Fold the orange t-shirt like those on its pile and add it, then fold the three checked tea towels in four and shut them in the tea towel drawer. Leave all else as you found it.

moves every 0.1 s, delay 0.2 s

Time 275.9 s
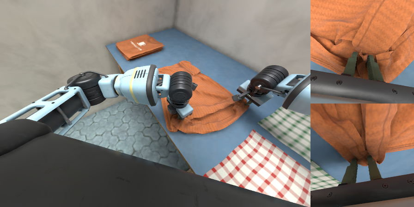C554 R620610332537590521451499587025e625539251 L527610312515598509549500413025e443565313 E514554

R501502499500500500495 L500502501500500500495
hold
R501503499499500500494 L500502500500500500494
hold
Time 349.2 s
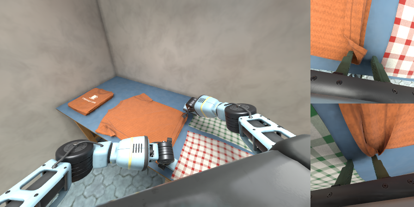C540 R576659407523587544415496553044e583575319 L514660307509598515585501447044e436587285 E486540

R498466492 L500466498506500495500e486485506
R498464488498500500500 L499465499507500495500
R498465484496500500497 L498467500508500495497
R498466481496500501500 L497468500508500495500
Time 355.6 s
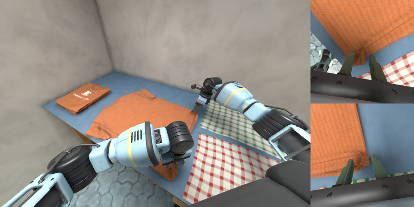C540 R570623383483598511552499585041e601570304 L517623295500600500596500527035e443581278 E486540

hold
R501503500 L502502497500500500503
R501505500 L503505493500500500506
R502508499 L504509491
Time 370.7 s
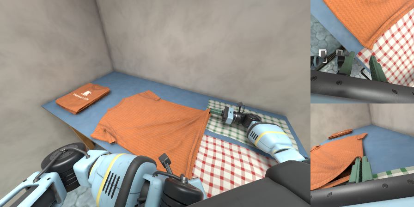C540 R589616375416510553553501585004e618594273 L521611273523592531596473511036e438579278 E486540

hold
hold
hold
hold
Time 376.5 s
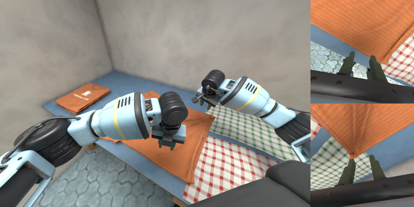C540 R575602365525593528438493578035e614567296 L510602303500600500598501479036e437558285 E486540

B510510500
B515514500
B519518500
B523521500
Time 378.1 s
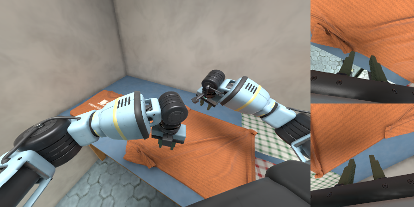C540 R575602365525593528438493578035e614567296 L510602303500600500598501479036e437558285 E486540

B539536500
B537534500
B535533500
B533530500
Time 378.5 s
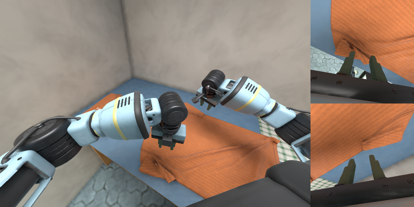C540 R575602365525593528438493578035e614567296 L510602303500600500598500479036e437558285 E486540

B530527500
B526525500
B522522500
B519518500
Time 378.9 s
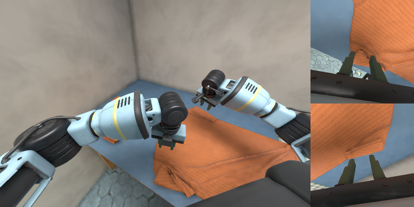C540 R576602365525593528438493578035e614567296 L510602303500600500598500479036e437558285 E486540

B515514500
B511510500
B507506500
hold
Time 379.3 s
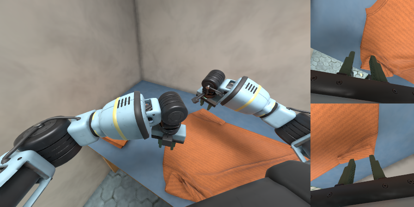C540 R576602365525593528438493578035e614567296 L510602303500600500598500479036e437558285 E486540

hold
R500501500 L501501500
R492505502499500500500 L502505502
R483511505498501501500 L504511505
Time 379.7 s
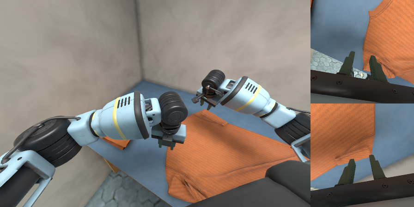C540 R575602365525593528438493578035e614567296 L510602303500600500598500479036e437558285 E486540

R475517507497501501500 L506517507500499500500
R473522508496501501500 L507522507
R474525507496502501500 L507525506500499500500
R477526506497502501500 L506527506
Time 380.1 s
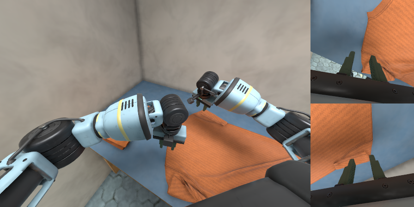C540 R569606367524594526439495579035e609569299 L512606305500600500598500479036e439560284 E486540

R482528504497501502500 L505528505500499500500
R487529502496501502500 L504529503
R493529501497501501500 L502530501501499499500
R497529500498501501500 L500530501
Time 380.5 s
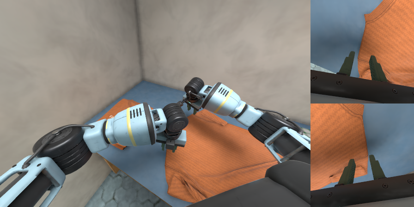C540 R560617370523595520441498580035e599574303 L514618307499600500598500481036e442566283 E486540

R499524499 L500525500e501509497
R500517500 L500517500
R500509500 L500508500
L500503500
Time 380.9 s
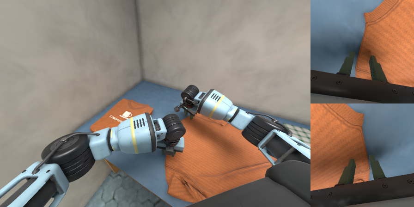C540 R558629370522596516442500581035e595578303 L515630308500600500598500482036e443572281 E486540

hold
hold
hold
hold
hold
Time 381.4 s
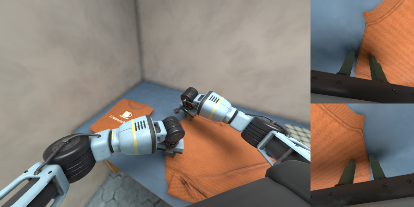C540 R557632370522596516442500581035e595579303 L515632308500600500598500482036e443573281 E486540

R500500501
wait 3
L500501500
R500502500 L500502500
R500503500 L500503500
R501504500 L500503500
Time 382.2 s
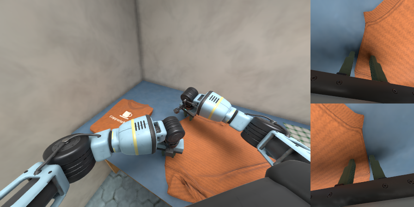C540 R557632370522596516442500581035e595579303 L515632308500600500598500482036e443573281 E486540

R501503501 L500502500
R501503501 L500502500
R501504500500500500494 L500502500500500500493
R502504499 L502502500
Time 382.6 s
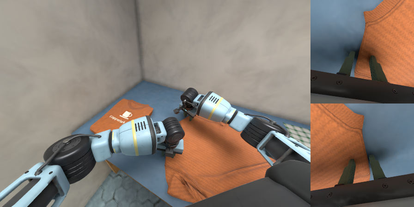C540 R558633371522596516442500581035e595579303 L515633308500600500598500482036e443573281 E486540

R503503498500500500488 L503501500500500501492
R503503497 L503501500
R503504497500500500494 L503502500500500500494
R503504497 L504502499
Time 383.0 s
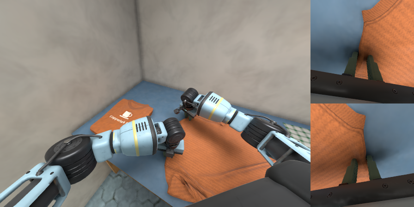C540 R558633370522596516442500581023e595579303 L516634308500600500598500482023e444573281 E486540

R503504497500500500495 L503502499500500500494
R503503497 L504502500
R503504497500500500494 L504502500499500500495
R504504496499501499494 L504503499499500500495
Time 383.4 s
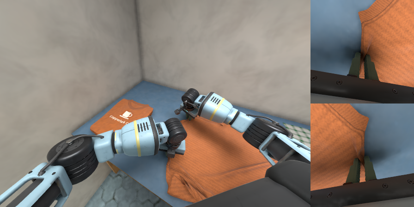C540 R559633369522596516441499581011e597579302 L517634308500600501598500482011e445573281 E486540

L503502499
R502504498500500500500
L501503500
hold
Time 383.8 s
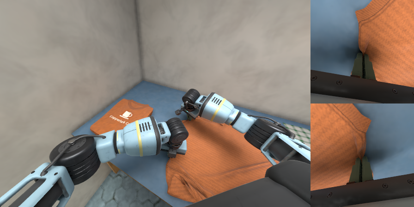C540 R560633368522596516442500581003e598579302 L518634308500600500598500482003e447574281 E486540

hold
hold
R499499501 L498496502
R496494503498500499500 L495491504
R490492507 L490490507
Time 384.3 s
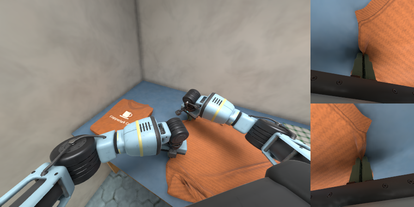C540 R560633368522596517442499581003e598579301 L518634308500600500598500482003e447573281 E486540

R485493509500500499500 L485492509
R481496511 L482495511
R479499513501500498500 L480498512
R478500514501500498500 L478500513
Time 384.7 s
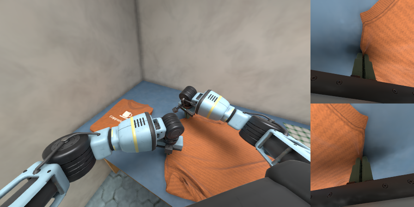C540 R555630371523596516442501581003e593578304 L513630311500600500598500482003e443572282 E486540

R477500514501500498500 L476500514
R476499515 L476500515
R476501515501500499500 L477500515
R478502514502500498500 L478502514
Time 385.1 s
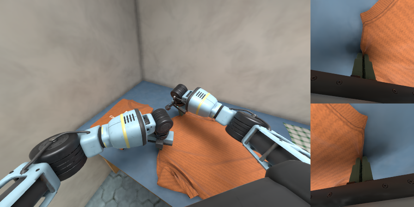C540 R545630377526595517442501581003e582577308 L504630316500600500598500482003e436571282 E486540

R480504512 L480504512
R485506509501500499500 L485506509
R490507506501500499500 L490507507
R495504503
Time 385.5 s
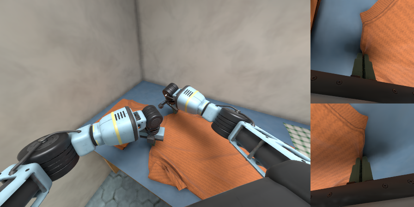C540 R536631383528594518442501581003e568575311 L495631322500600500598500482003e431571281 E486540

L498501501
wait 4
R500501501
hold
hold
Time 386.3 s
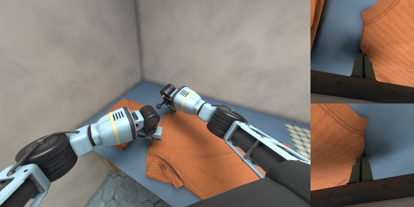C540 R534632384528594519442501581003e563574312 L493632323500600500598500482003e429571281 E486540

hold
R498501502501500500515 L497502500501500500515
R496500505501500501531 L494503501501499500531
R495500506 L492502502e494497500
R496500506 L492500502
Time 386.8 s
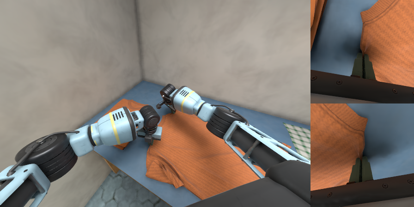C540 R534632385528594519442501581008e563574312 L492632323500600500598500482003e429572281 E486540

R497498505 L494498501
R498495503 L497495500
R499486501 L500485500500502500500
R501478499499500502500 L501477500500503500500
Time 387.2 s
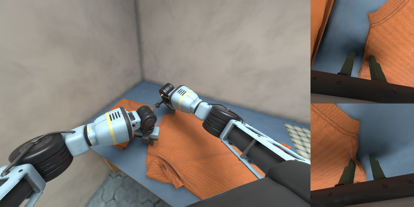C540 R532632387528594519442500581034e559573312 L489633324500600501598500483034e426571280 E486540

R504473496498501503500 L500473499500504500500
R506474491497502504500 L496473498500505500500
R510478482497503504500 L489475494499507500500
R515482473497505504500e539508494 L481480490499507501500
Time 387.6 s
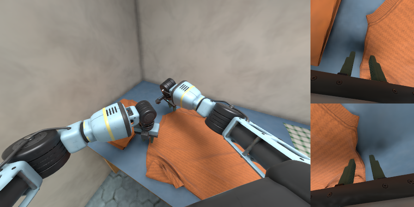C540 R533624387525595518442500582034e562570313 L489624324500600501598500479034e425567281 E486540

R520485464497506504500e545513490 L473483485500508501500
R522486458497505505500e550508487 L468485481500508500500e463491490
R523489454497505505500e554497486 L463487479500508500500e460491486
R523491453497506505500e553487485 L461490478499507500500e460494482
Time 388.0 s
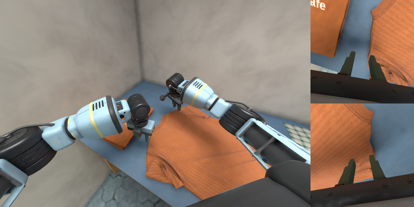C540 R538615375520597513448499585034e578572311 L482615319500600501595501469034e416562280 E486540

R522495455496506504500e547487484 L461494478499507500500e461497480
R519497459496505504500e539493483 L463496478499508500500e464497478
R516500464497504504500 L465499479499508500500
R515500469498504503500 L466499480500507500500
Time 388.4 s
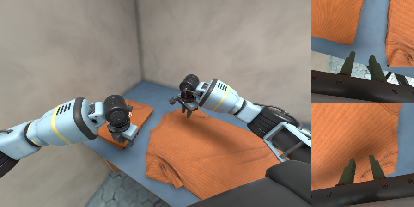C540 R548611356515599509454498589034e600569305 L465610310500600501591500458034e398560273 E486540

R514501471498504503500 L467501479500506500500
R514501472498504503500 L467501478500506501500
R514501473498504502500 L466501478499507501500
R513501474499504502500 L465501478499507500500
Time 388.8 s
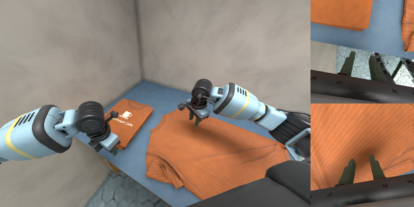C540 R555611342510599506459499591034e612568297 L451610301500600501586500449034e384559262 E486540

R512502474499504502500 L465502477500506500500
R512502475498503502500 L465502476500506500500e474493462
R512501476498503502500 L464503475499507500500
R511502477499504503500 L464504475499507500500
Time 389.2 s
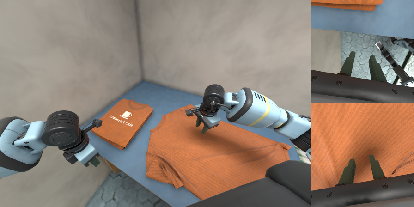C540 R560611330507600504465499594034e622566289 L436610291500600501580500440034e372559248 E486540

R510503478499504503500 L464505474500506500500
R509504479499503502500 L463505474500506501500
R509505480498503502500 L462506473500507501500
R508505482498504502500 L463507474500507500500
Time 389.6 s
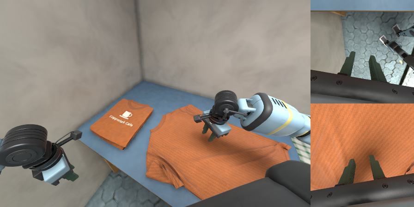C540 R565612320503600502470499595034e629563281 L421612280501600501574500433034e363556229 E486540

R506504486499503502500 L471505478500505500500
R504503491 L480504485499503500500
R502502496500501501500 L489503493
L496501498
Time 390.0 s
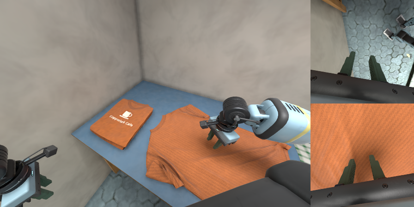C540 R568614313501600500474500597034e635559275 L406614270500600501567501426034e358553209 E486540

hold
hold
R500499500
R500494501e499500499 L500494501501500500500e501497499
R500486501501500500500e499495497 L500485502e502493498
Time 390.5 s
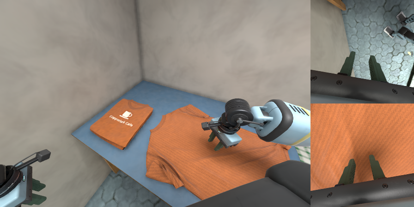C540 R569615311500600500475500597034e635559273 L403615267500600500567500425034e358552206 E486540

R500477501e498488496 L500477501501500501500e503488497
R500472501501500500500e498483496 L500473500501500501500e504485496
R500470501e498482496 L500470501e504483495
R500474500501500500500e497482495 L500474501501500500500e504484496
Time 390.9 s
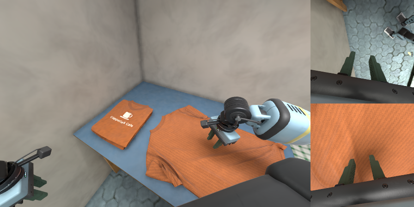C540 R568614315500600501475499597034e634562275 L402614271500600502566501425034e358555208 E486540

R500477500e497483495 L500478500e505485496
R500481500e496485495 L500481499e505486496
R500482499e496487494 L500481499e506488497
R500485498499500500500e495489494 L500485499499500500500e507492497
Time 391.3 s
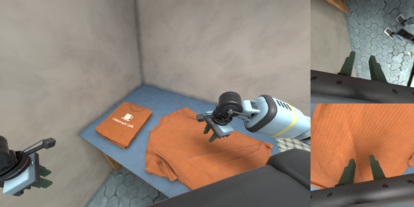C540 R566614323500600503475497597034e631565281 L400614279499600503566503425034e358559213 E486540

R500492498498500500500e494492494 L501492498498500499500e509496497
R500501499497500499500e494497495 L501501498497500499500e508502498
R500504499e496501498
hold
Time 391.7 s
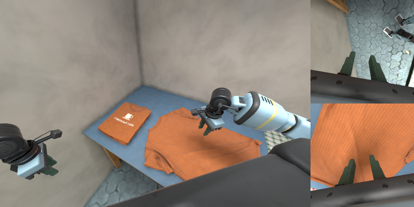C540 R563616333499600502475498597034e627570289 L398617289500600502566502425034e358565222 E486540

L500500500
hold
hold
B498500494
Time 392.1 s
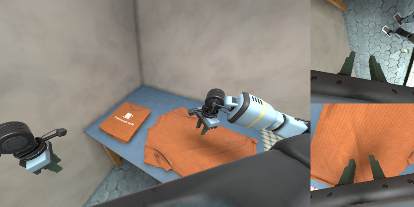C540 R563619335500600499475501597034e625572291 L397620291500600500566500425034e359567225 E486540

B495501484
B490501471
B486501460
B483501450
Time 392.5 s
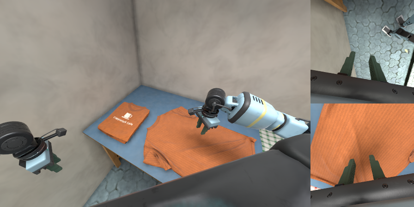C540 R563619335500600500475501597034e625572291 L397620291500600500566500425034e359567224 E486540

B480501442
L500499500 B477502434
B475503428
B473503424
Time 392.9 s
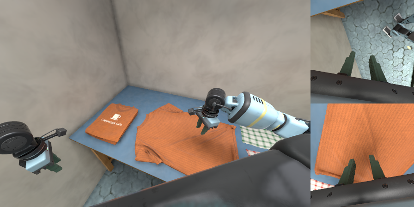C540 R563619335500600500475500597034e625571291 L397619291500600500566500425034e359567225 E486540

B472502422
B473502422
B474503423
B474503426
